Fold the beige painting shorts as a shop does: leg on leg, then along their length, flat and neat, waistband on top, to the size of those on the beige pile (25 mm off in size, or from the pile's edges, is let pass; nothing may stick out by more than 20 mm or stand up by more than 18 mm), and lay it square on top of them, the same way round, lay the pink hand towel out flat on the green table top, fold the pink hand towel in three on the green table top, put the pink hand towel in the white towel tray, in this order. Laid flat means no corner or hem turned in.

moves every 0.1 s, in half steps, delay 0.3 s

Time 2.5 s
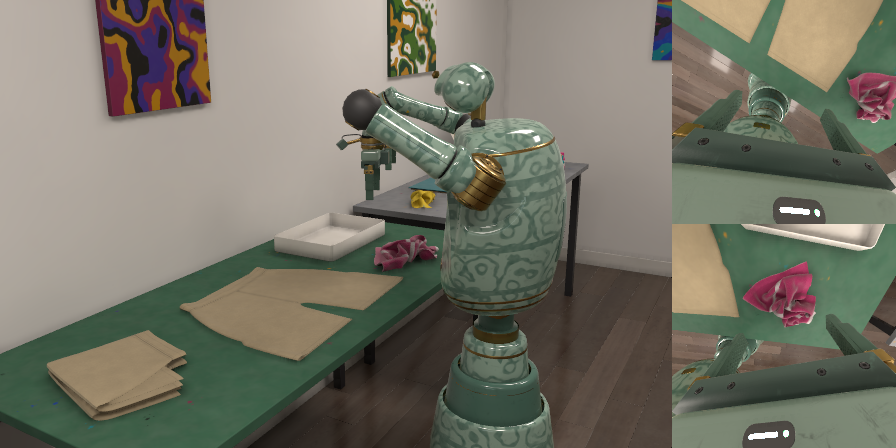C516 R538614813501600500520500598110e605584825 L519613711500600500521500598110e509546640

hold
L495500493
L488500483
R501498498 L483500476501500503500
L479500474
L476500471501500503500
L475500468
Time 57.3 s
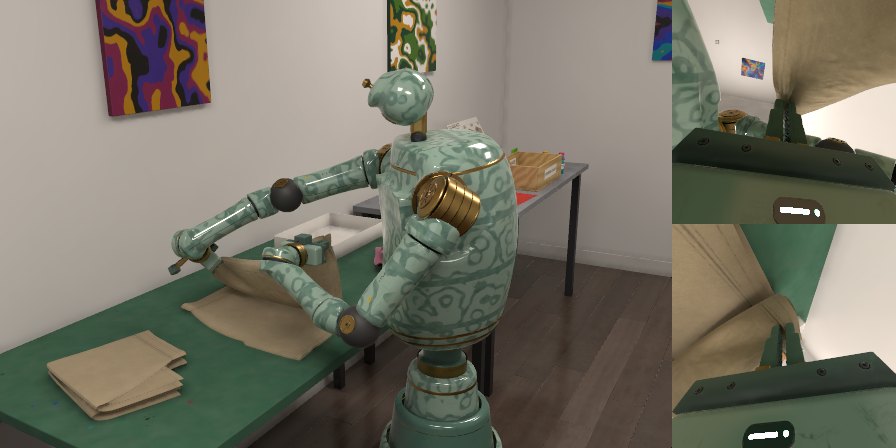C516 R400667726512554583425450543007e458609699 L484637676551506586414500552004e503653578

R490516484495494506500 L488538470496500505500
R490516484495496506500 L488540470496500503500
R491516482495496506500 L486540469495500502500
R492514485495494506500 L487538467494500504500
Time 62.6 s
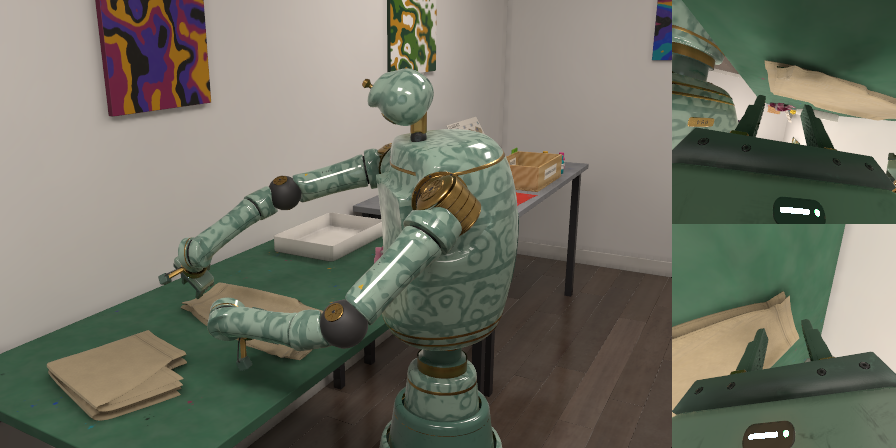C516 R390673693477570568431440539048e457605694 L456675622544554572415500552050e494636546

R509450482496498498503 L493448492488500507500
R506460487 L495456496489500504500
R506468492498500499500 L496464498492500503500
R504482495 L498480499496500503500
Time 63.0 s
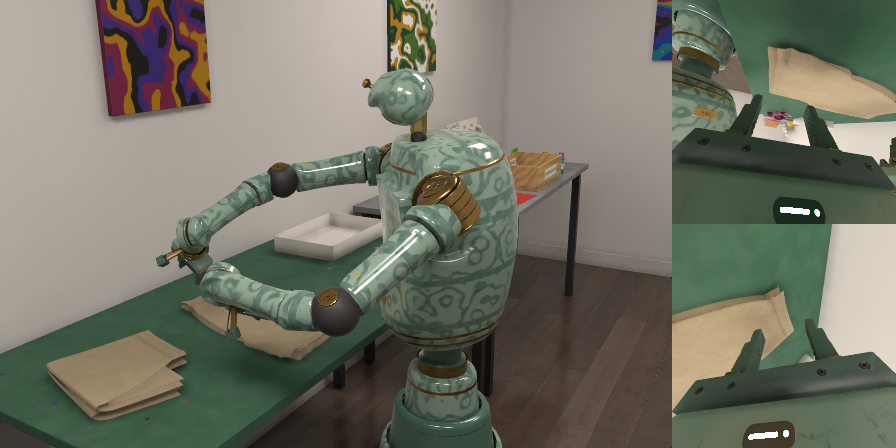C516 R392659686477572565430442541057e456597696 L452662618539566564415500552058e491628541

hold
hold
hold
L501498503
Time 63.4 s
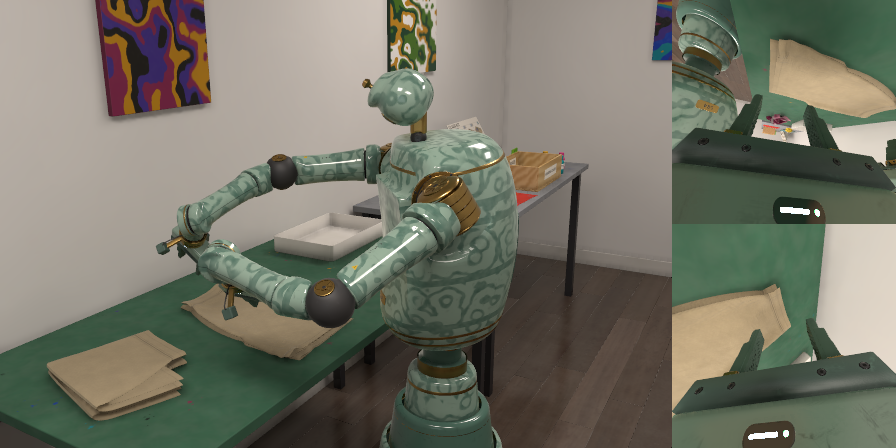C516 R393652684477574564429443541060e455592697 L451655617537571560414501552058e489624540

L501498507501496498500
L498496513504492495500
L495494520505488494500e499502502
R501498498 L492494525506482492500e499498502
L490492531508476488500e501502503
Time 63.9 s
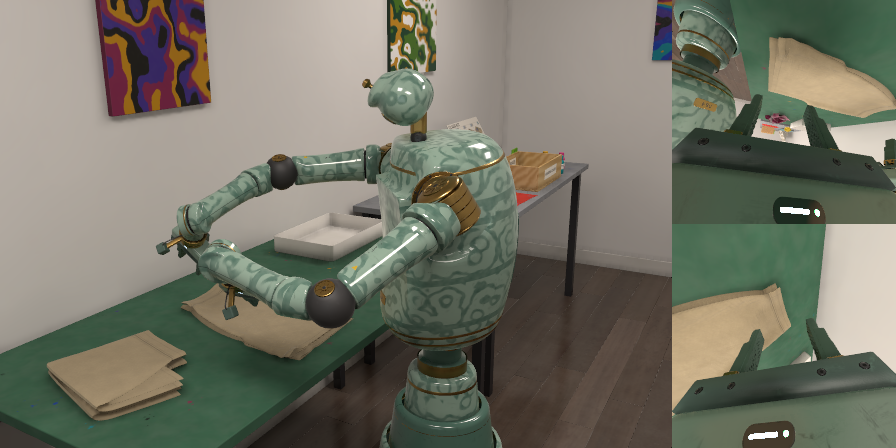C516 R393652684478574564429443541060e455593697 L451654618536570561413501550058e489624541

L487488536510472485500e501504503
R502500501 L484484543512468479500e498506504
L479478548515464474500e500506504
L476474551516460470500e502506505
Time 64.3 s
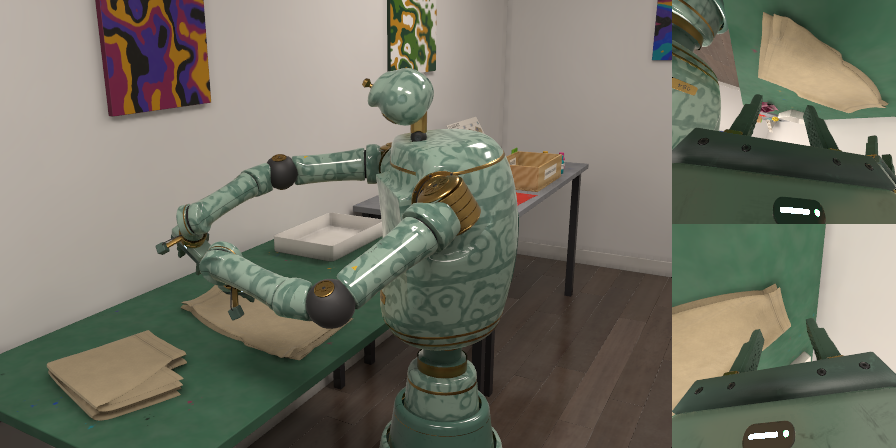C516 R393652683478574564429443541060e455592696 L449653624532564570407506537058e489624541

L471470551519454465500e502506505
L465466550523452456500e502508505
L460460547527450449500e502510505
L451458543529446443500e504510506
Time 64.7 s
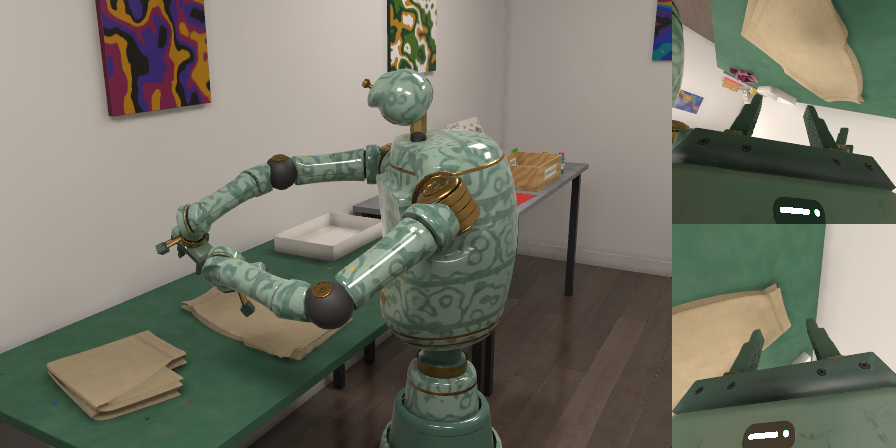C516 R393652683478574564429443541060e455593697 L444648635522549584404525511058e488625543

L442456537533444436500e504510506
L436456527539444428500e503510508
L424458515543442421500e502508505
L412462498547440416500e502506505
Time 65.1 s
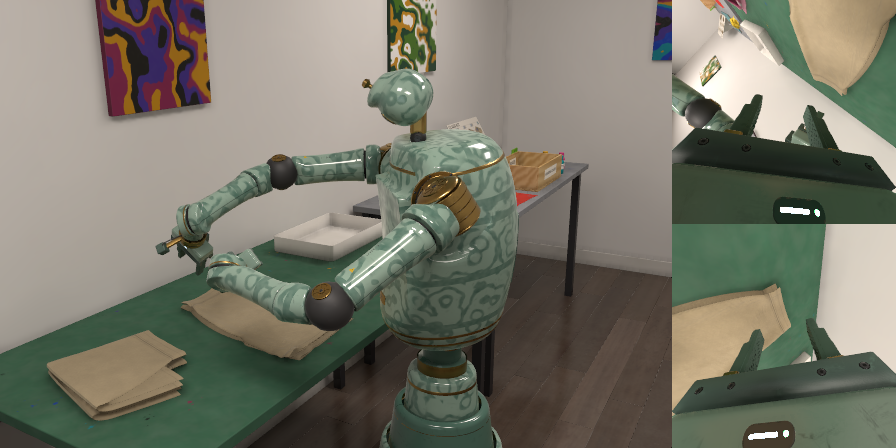C516 R393652683478574564429443541060e455593697 L433639645502525597423563485058e488627544

L405470481553440412500e500504504
L401480461557438414500e499500502
L402492444554438419500
L409506432550442424500
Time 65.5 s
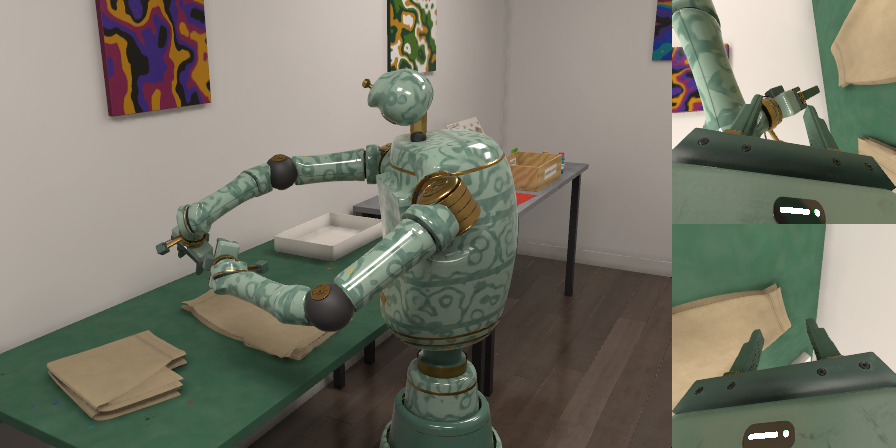C516 R393652683478574564429443541060e455593697 L416631647467502594483598492058e488628546

L418520425545444429500
L433530422538446434500e494486495
L449540420531450440500e495486493
L466546424524454441500e495482493
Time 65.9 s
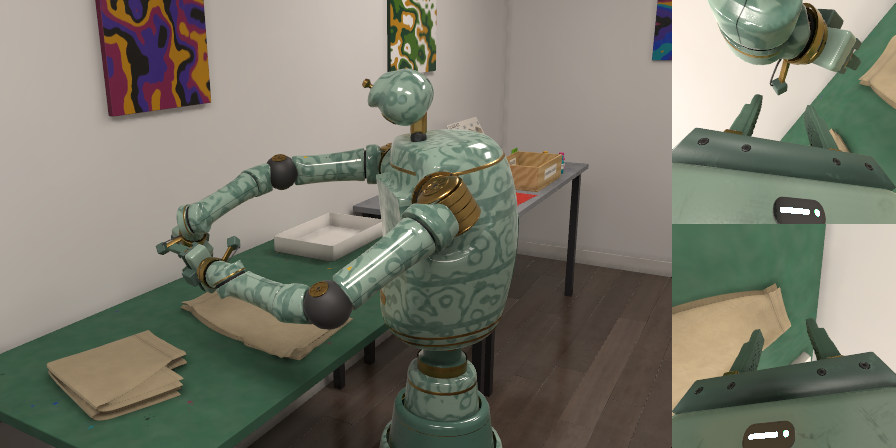C516 R393652683478574564429443541060e455593697 L395630634430501571537586536058e487627546

L480546431519458442500
L496546438514464447500
L506544445510470452500
L515538454506476454500
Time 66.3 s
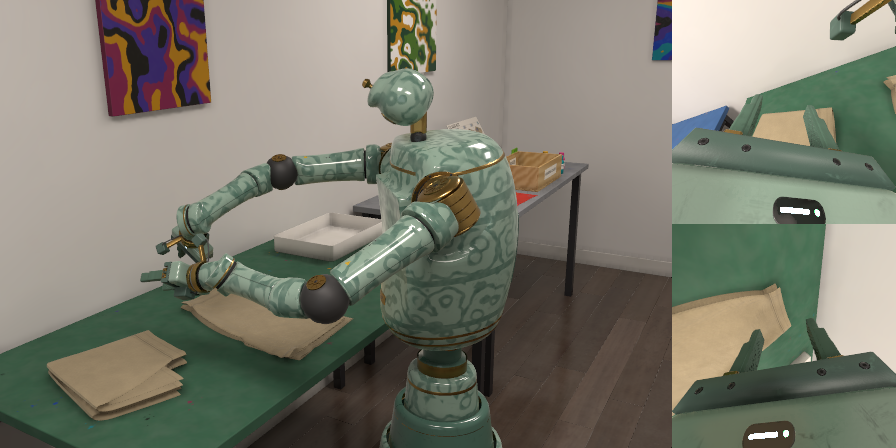C516 R393652683478574564429443541060e455593697 L384640618414525545551551569058e486623545

L523530462504480455500
L530524470502486459500
L534520476500492462500e496484494
L535514482501494465500
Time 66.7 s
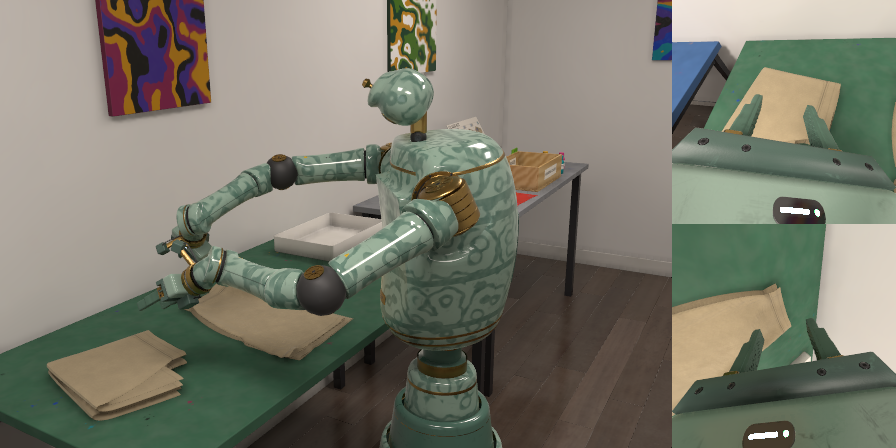C516 R393652683478574564429443541060e455593697 L386649606421554530549527583058e485618543

L536510486501496470500
L533506491501498474500
L529504494500500476500
L527500495501502480500
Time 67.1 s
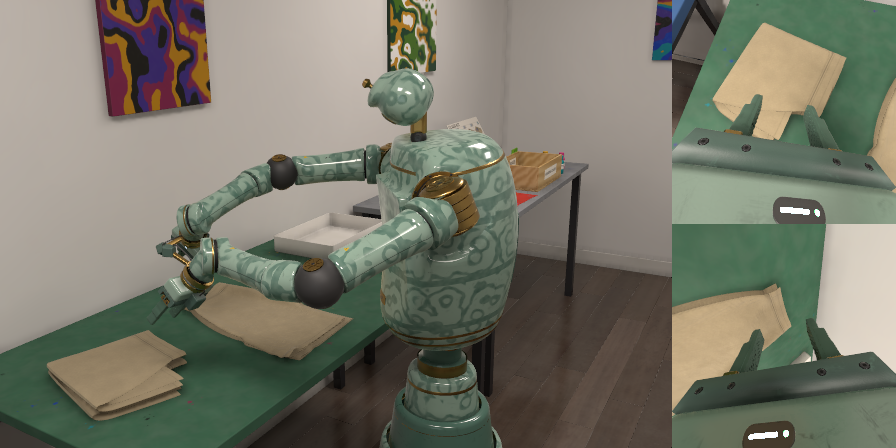C516 R393652683478574564429443541060e455593697 L393654601437573526549512586058e484614541

L521498497501502485500
L517498497501500489500
L512500499502500492500
L506500501
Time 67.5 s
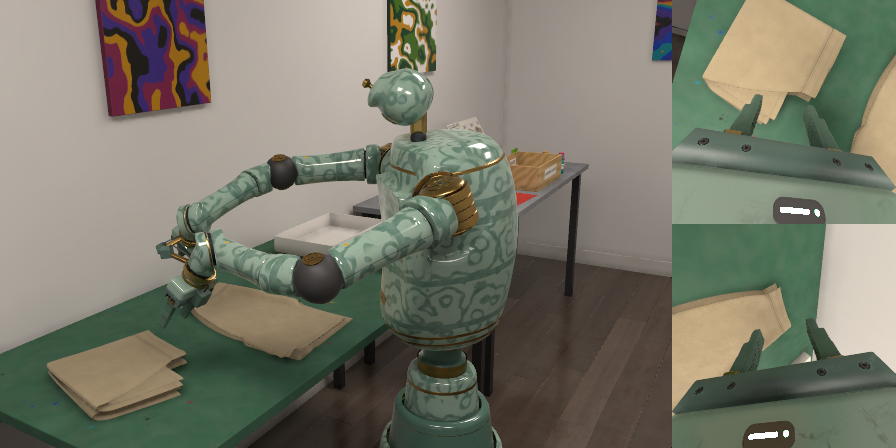C516 R393652683478574564429443541060e455593697 L399654600450582527551503586058e483611540

hold
L502498501
hold
hold
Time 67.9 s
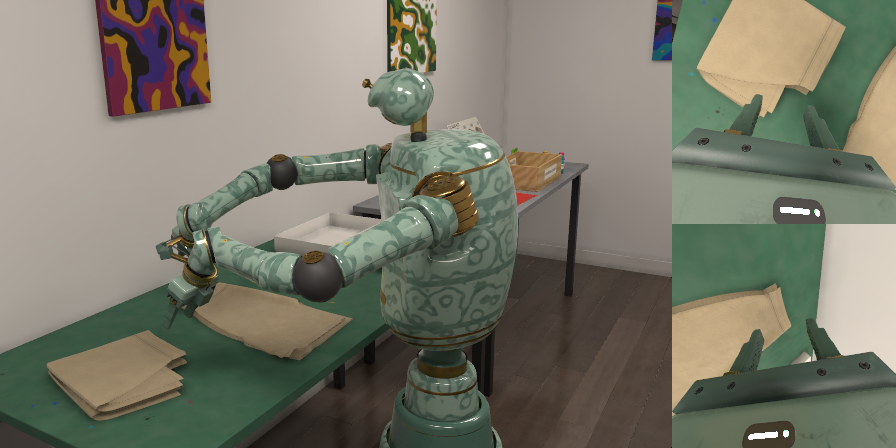C516 R393652683478574564429443541060e455593697 L401654600454585527551500586058e483610539

B500500498
B501501491
B503502479
B505504467
B507505456
B509505446
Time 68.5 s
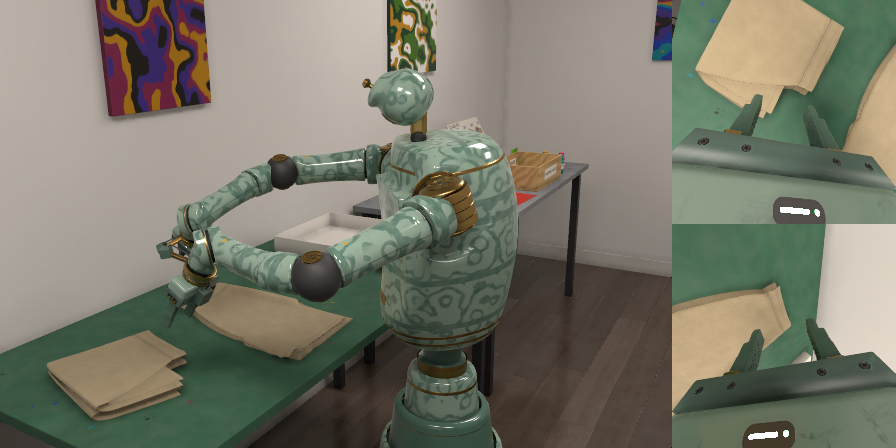C516 R393652685478574564429443542060e456593698 L401654601455585528552500585058e482610540

B510506438
B511507432
B511507428
B512507426
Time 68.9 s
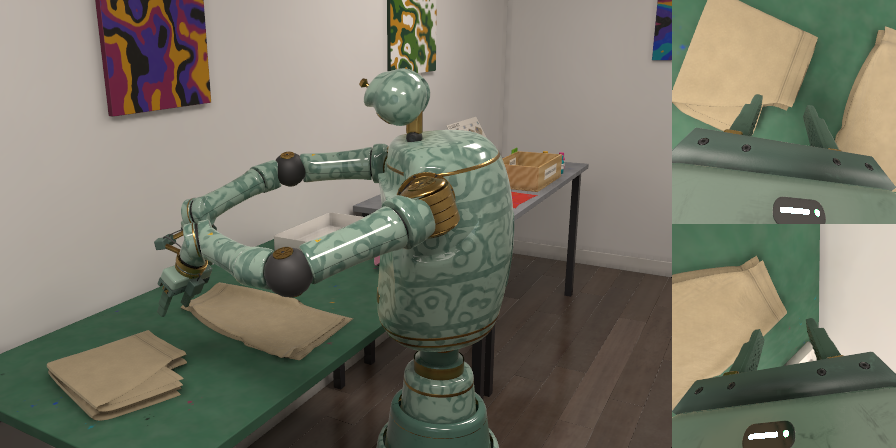C516 R398652704487573567436443551060e462593708 L394654620459585534563500578058e467610548

B512507425
B511507427
B510507432
B510506438
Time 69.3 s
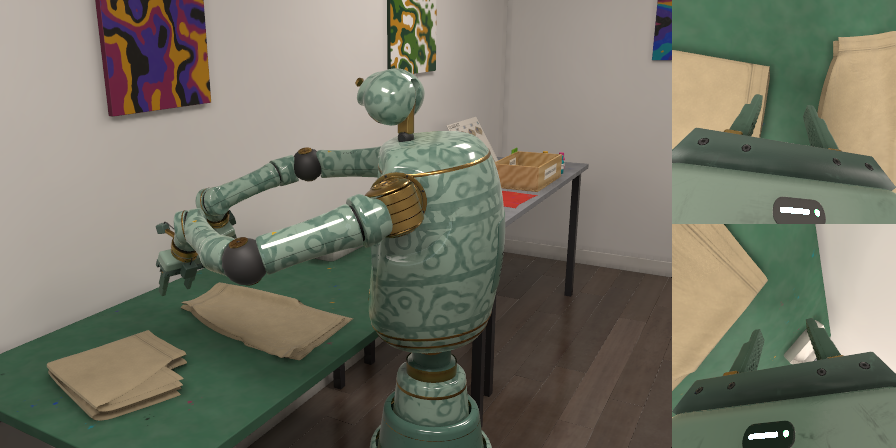C516 R411652734502574568448443564060e474593724 L389654652467585542578500562058e444610567

B509505446
B507505455
B505504466
B503502478
